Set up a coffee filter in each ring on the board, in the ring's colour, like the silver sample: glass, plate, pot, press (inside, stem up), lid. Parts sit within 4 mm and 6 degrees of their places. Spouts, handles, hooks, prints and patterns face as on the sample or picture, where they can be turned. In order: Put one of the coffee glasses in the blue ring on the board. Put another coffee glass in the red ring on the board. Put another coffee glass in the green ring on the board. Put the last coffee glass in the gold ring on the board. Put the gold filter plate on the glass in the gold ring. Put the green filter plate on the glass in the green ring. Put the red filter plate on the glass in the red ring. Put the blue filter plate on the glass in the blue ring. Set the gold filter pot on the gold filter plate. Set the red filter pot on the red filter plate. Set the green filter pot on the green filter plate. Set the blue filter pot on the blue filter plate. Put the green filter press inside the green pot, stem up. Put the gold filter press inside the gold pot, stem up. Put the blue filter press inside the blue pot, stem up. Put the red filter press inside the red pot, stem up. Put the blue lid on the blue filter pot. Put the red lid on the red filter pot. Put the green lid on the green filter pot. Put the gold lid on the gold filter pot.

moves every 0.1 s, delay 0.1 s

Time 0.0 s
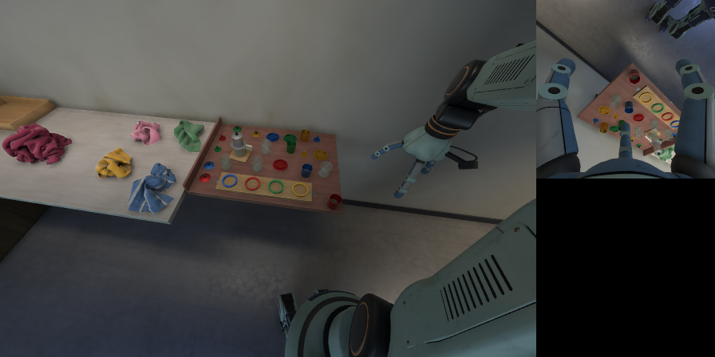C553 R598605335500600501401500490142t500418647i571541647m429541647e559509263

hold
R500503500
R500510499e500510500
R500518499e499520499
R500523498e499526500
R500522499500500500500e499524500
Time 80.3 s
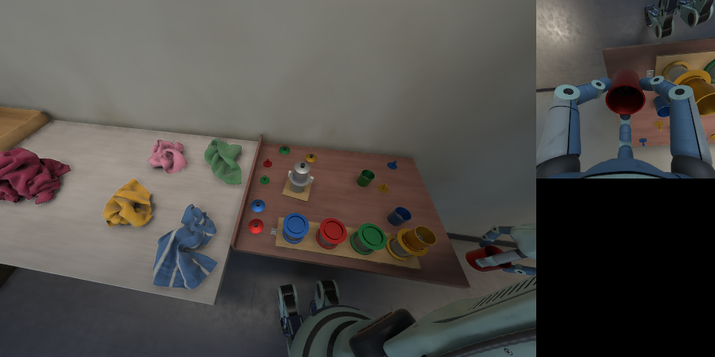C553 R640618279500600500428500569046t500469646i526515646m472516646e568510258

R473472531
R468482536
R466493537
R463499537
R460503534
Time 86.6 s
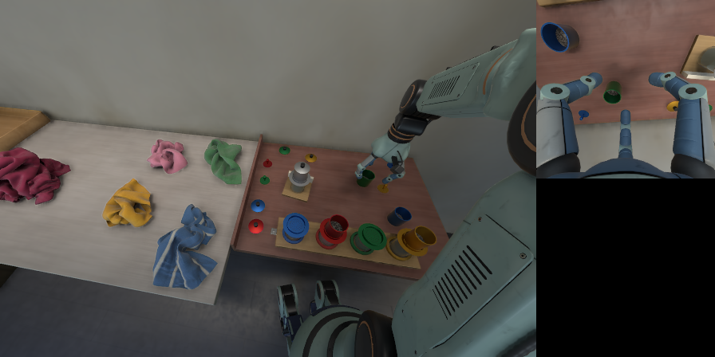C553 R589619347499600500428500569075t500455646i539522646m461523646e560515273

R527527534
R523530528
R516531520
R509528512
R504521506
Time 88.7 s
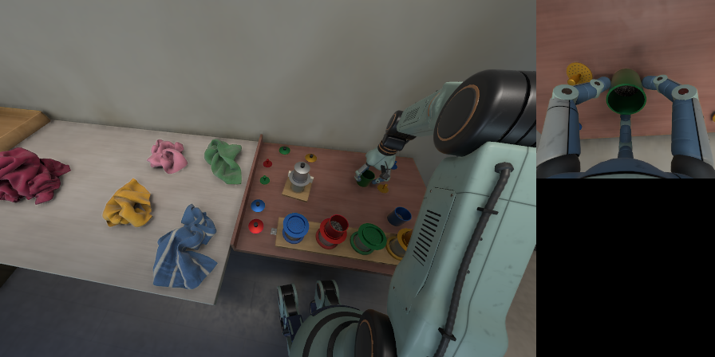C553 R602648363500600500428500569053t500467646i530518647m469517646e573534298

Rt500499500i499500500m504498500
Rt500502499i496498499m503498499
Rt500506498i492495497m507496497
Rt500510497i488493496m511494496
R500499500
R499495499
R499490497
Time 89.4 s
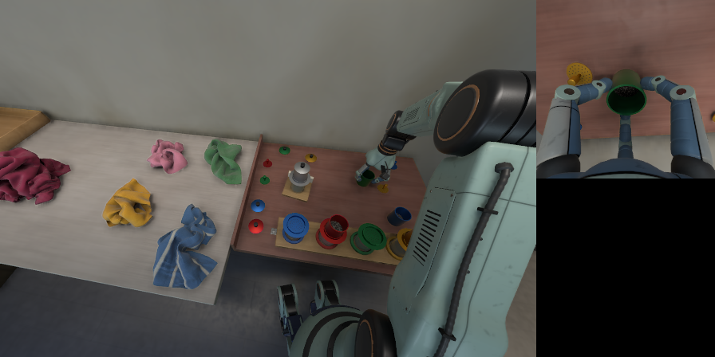C553 R602648363500600500428500569047t500470646i528516646m472516646e573534298

R497484490
R494480482
R490477473
R488476466
R487476461
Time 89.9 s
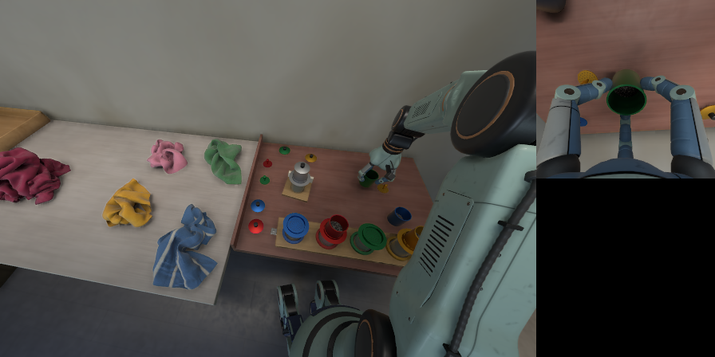C553 R600639355500600501428500569047t500470646i528516646m472516646e569526290

R486477459
R485478458
R485479456
R485479456
R485481457
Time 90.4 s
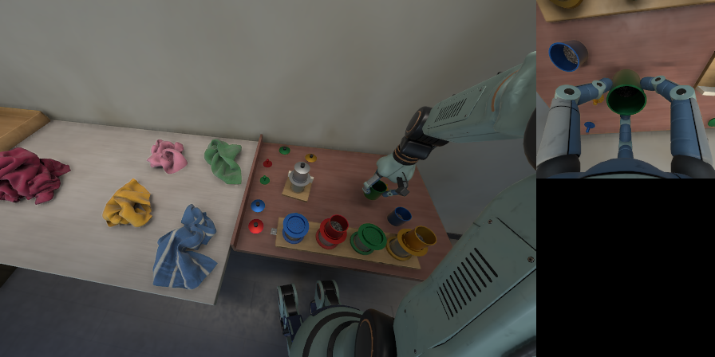C553 R592627333500600501428499569047t500470646i528516646m472516646e560513268

R484482456
R484483456
R485487457
R486492460
R488501467
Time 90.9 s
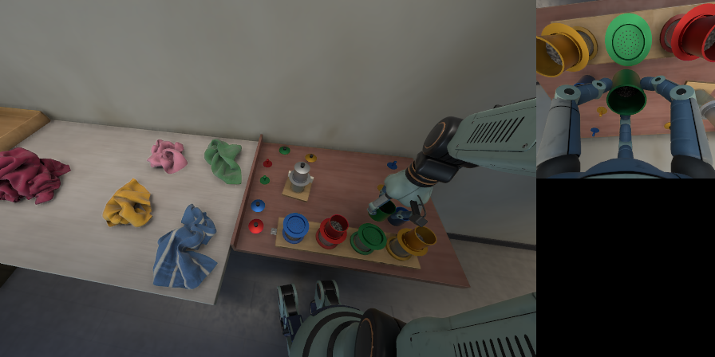C553 R584617309500600501428499569047t500470646i528516646m472516646e549507244

R491508475
R496510486
R499509495
R500506499
hold
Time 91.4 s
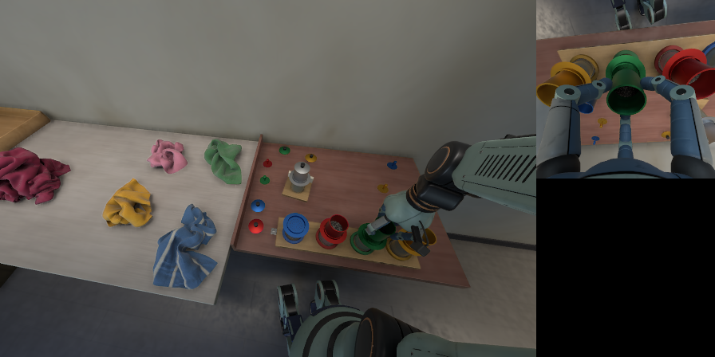C553 R580620298500600501428500569047t500470646i528516646m472516646e545507236

hold
R500500500
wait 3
R500503500i490493497m511495497
R500507499
R501509500
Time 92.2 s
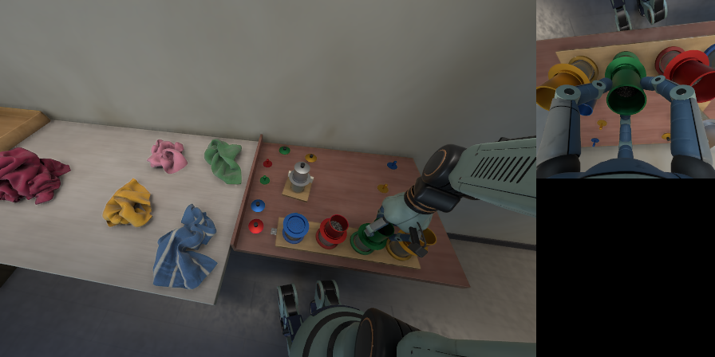C553 R580622297500600500428500569047t500470646i528516646m472516646e545507237

R501509500
R500507500
R499504500
R500502500
hold
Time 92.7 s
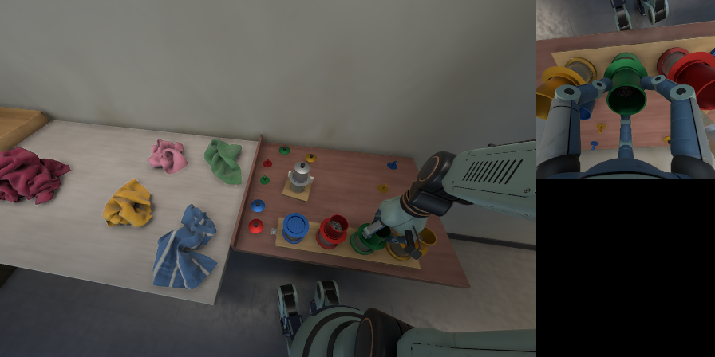C553 R580626297500600500428500569046t500470646i528516646m473516646e547507239

R500501500
hold
Rt500506498i491495497m507495497
R500500500t500502499i497498499m503498499
Rt500499500i501501500m499501500
R500500500t500497500i503502500m498502500
R500499500t500495500i504502500m496503500
R500494500t500485500i511507500m488507500
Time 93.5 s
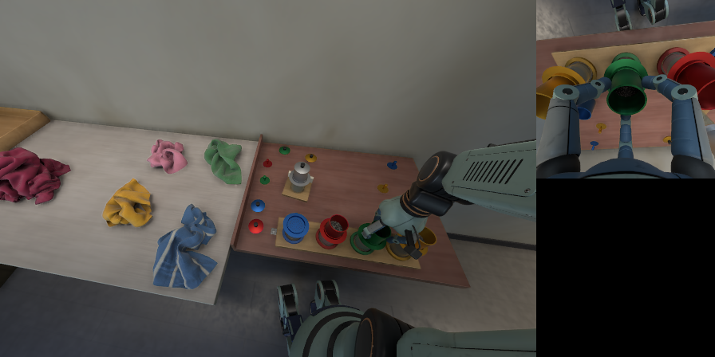C553 R580625297500600500428500569050t500468646i530517647m471517646e547507239

R500488500500499500500t500488500i509505500m490505500
R501480501500497500500i506504500
R503474504500496500500m498501500
R508473515500495500500
R513479527500494500500
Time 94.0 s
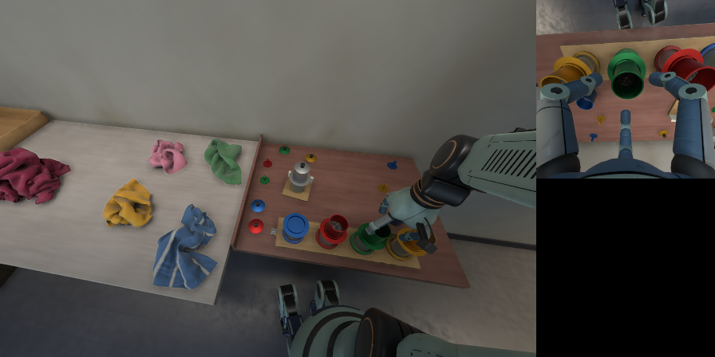C553 R581616299500600501425500566074t500455646i539522647m461523646e544507235

R518496536499493500500
R523512539500493500500
R528523534500494500500
R533526527501494500500
R539526517501494500500
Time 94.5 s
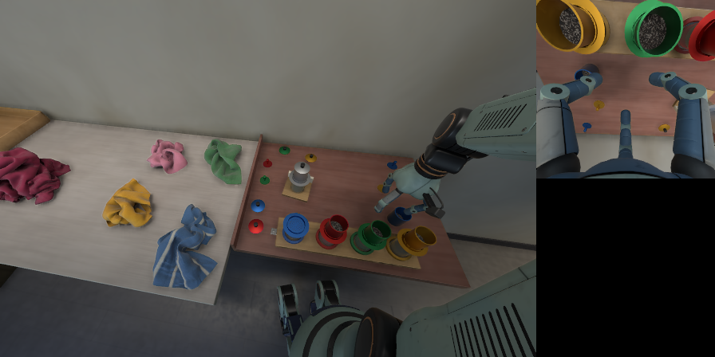C553 R593619317500600499417500556075t500455646i539523647m461523646e553508253

R542525508501494500500
R541525501501493499500
R538524498501493499500
R530524497500494499500
R521522498500495499500
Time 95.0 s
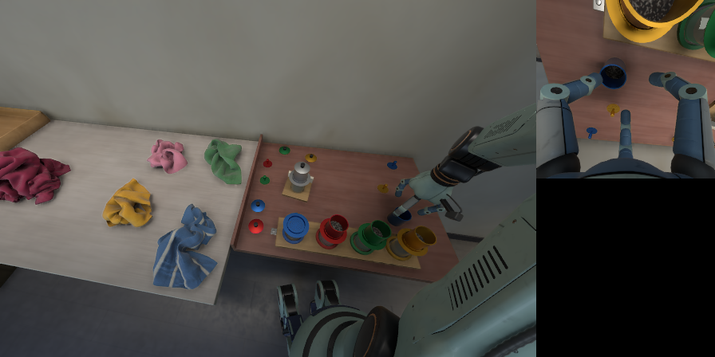C553 R614632320499600500411499545075t500455646i539523647m461523646e567514269

R512518499500496499500
R505513499
R501506500
hold
hold
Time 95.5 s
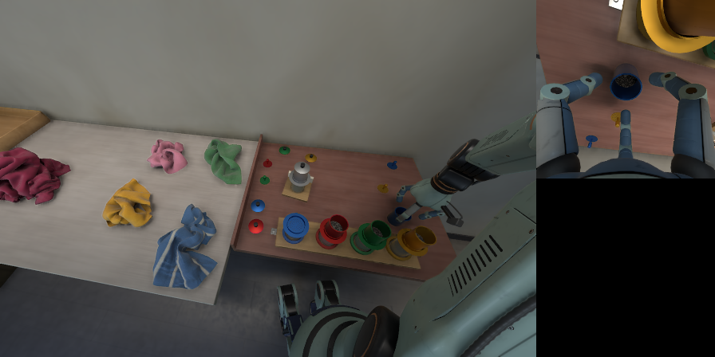C553 R619639320500600500409500541075t500455646i539523647m461523646e573517275

hold
R500500500500499500500
hold
hold
R500505500t500505500i496498500m504498500
R500511500
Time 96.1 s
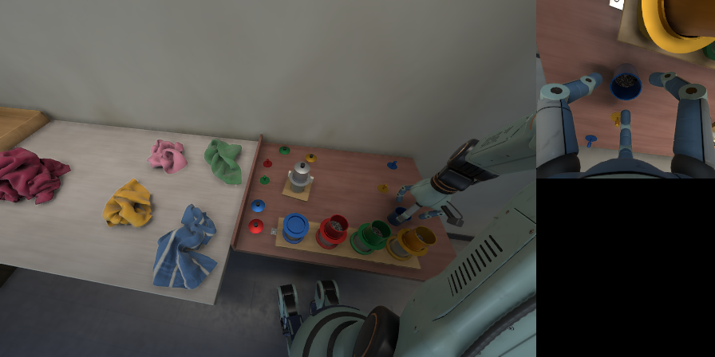C553 R619639320500600500409500540074t500455646i539523647m461523646e573517275

R500516500t500505500i496498500m504498500
R500518500t500504500i496498500m504498500
R500514500t500504500i496497500m504498500
R500508500t500504500i496497500m504497500
Rt500504500i496497500m504497500
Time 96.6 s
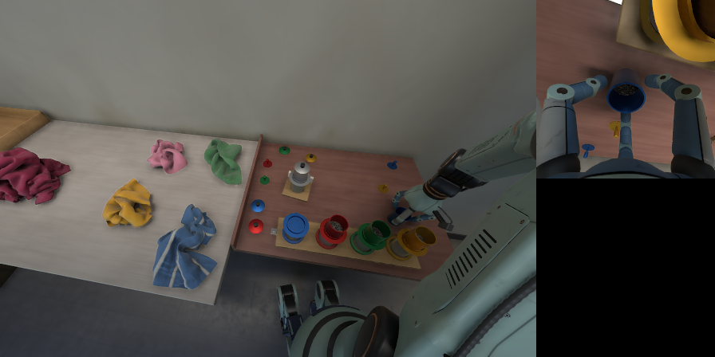C553 R619647320500600500409500540060t500463646i533519647m467519646e576520278

Rt500504500i495498500m504497500
Rt500504500i495498500m504498500
Rt500504500i495498500m504498500
Rt500504500i495497500m504498500
Rt500501500i497498499m503499499
Rt500504499i493496498m507496498
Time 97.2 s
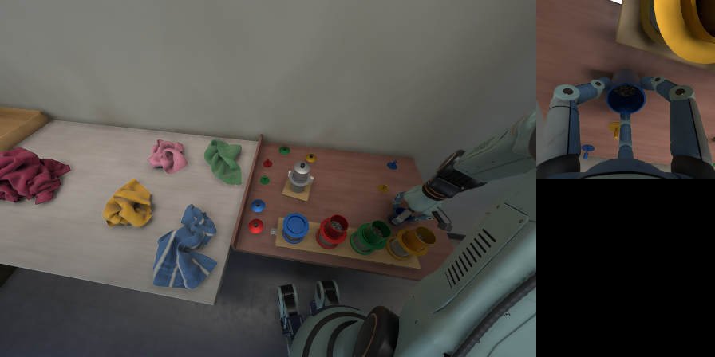C553 R619647320500600500409500540048t500468647i528516647m471516647e576520279

Rt500508497i489494495m511494496
Rm511494496
R500495500i489494496
R499489501
R493481503
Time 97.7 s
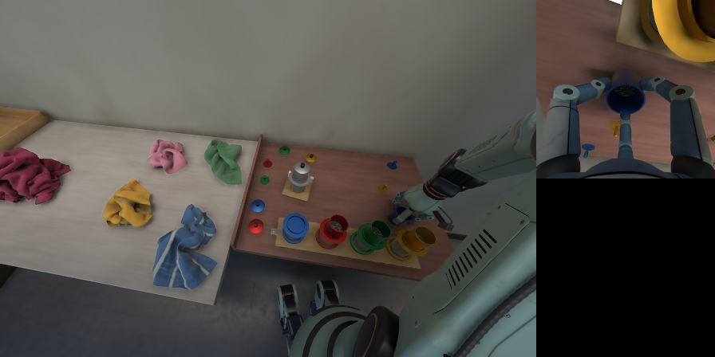C553 R619646320500600500409500541047t500469646i527516646m472516646e576520278

R486476506
R475476511
R465477515
R458481518
R455485519
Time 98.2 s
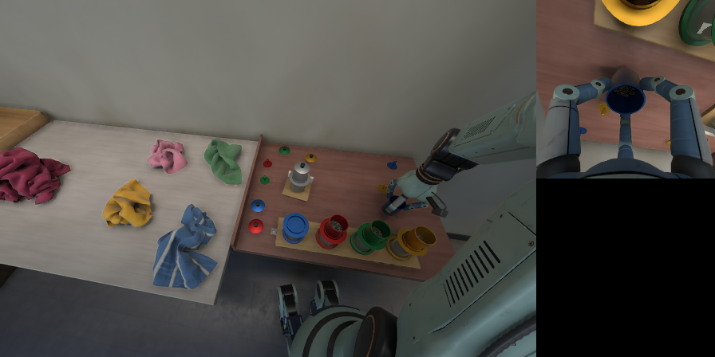C553 R606634325501600500409501540047t500469646i527515646m472516646e567515272

R454488519
R454489518
R453490515
R451490511
R450490504
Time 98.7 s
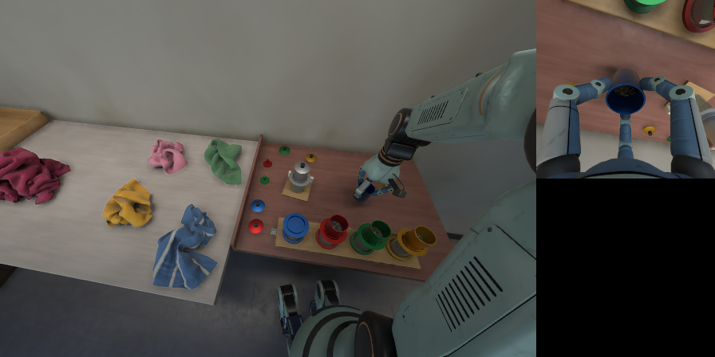C553 R580628335501600500409501540047t500469646i527515646m472516646e558513269

R450489497
R452490490
R453490484
R454490477
R457490473500501500500
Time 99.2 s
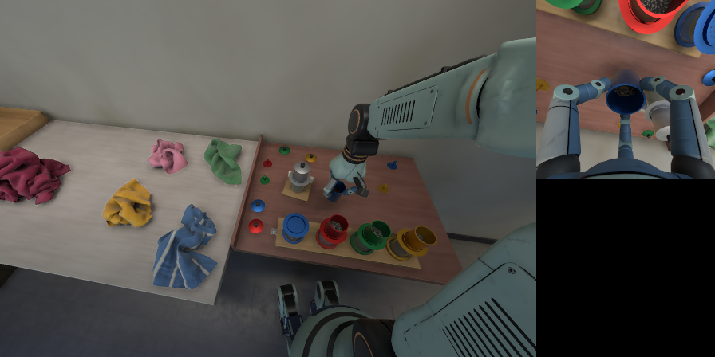C553 R553622330500600500409500540047t500469646i527515646m472516646e553510260

R460491470
R461493469500500501500
R462495468
R466497470
R472501476
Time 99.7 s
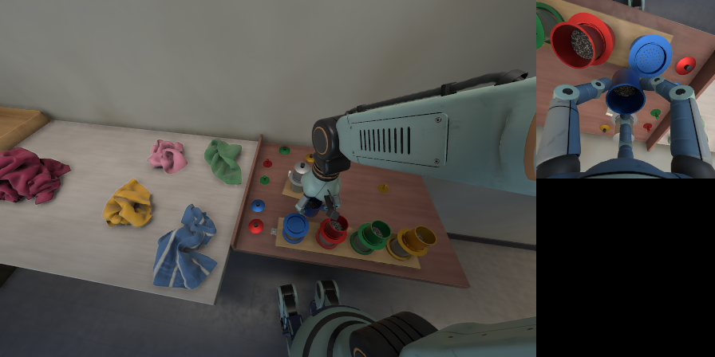C553 R532618313501600501409500541047t500469646i527515646m472516646e554507245

R477505481
R485508488
R493509494
R497505498
hold
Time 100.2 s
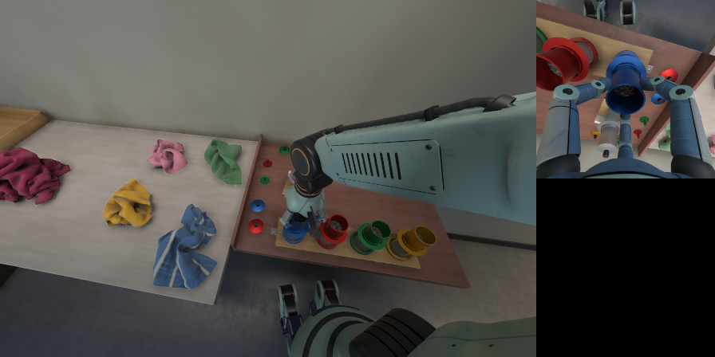C553 R523621306500600500409500541047t500469646i527515646m472516646e556507244

hold
hold
hold
R500504500
R500507500
R500509500
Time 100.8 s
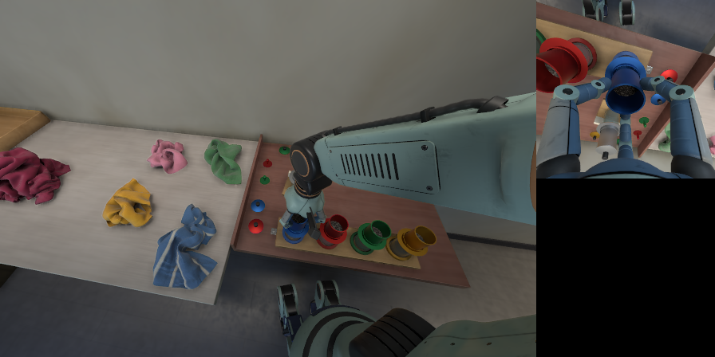C553 R523622306500600500409500541047t500469646i527515646m472516646e556507244

R500509500
R500507500
R500504501
R500502501
R500501500
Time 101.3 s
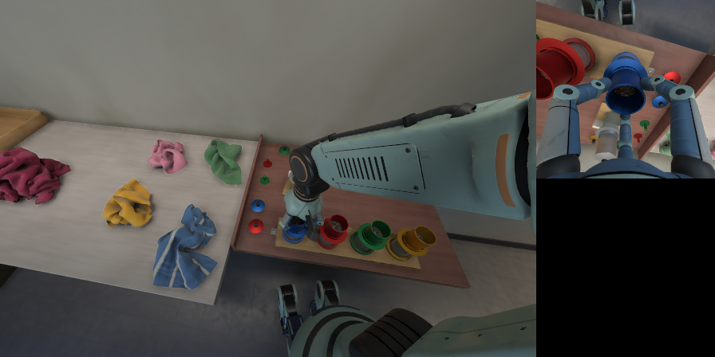C553 R523625306500600500409500541047t500469646i527515646m472516646e555507247

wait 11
Rt500506498i493496498m508495497
R500500500t500502499i497499499m503498499
Rt500499500i501501500m499501500
R500499500t500497500i503501500m497502500
R500494500t500495500i504502500m496502500
R499488500500499500500t500492500i507504500m494504500
R498481504i505503500
R496476509500498500500m497502500
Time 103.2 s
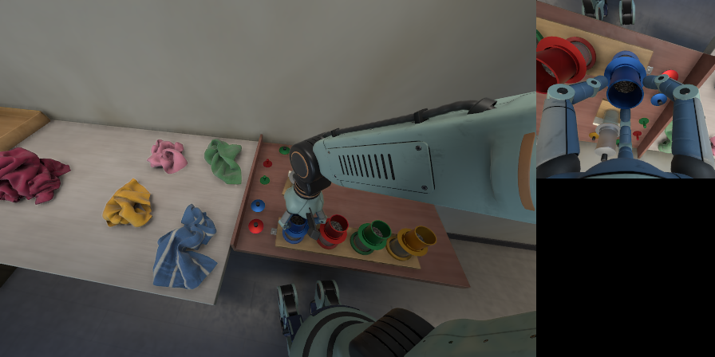C553 R523622306500600500408500540061t500461646i533519646m467519646e556507245

R491479523500497500500
R485486536500497500500
R482499543500498500500
R481508545500497500500
R481514545500497500500
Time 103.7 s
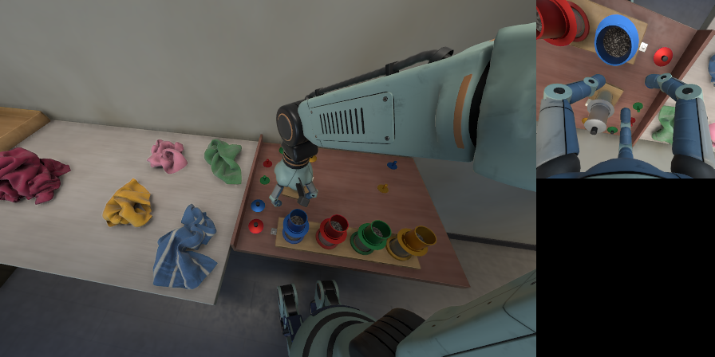C553 R516615323500600500407500536065t500459646i535520646m465520646e552508253

R481518544501497500500
R482521543501497500500
R482523543501497500500
R482524542501498500500
R483526542501497500500
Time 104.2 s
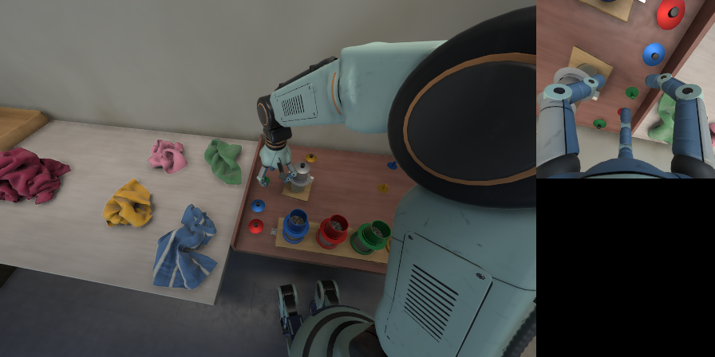C553 R506624344500600499405501531065t500459646i535520646m465520646e540518277

R485528538501497501500
R486529533501497501500
R490527524501497500500
R493526516501498500500
R497519509
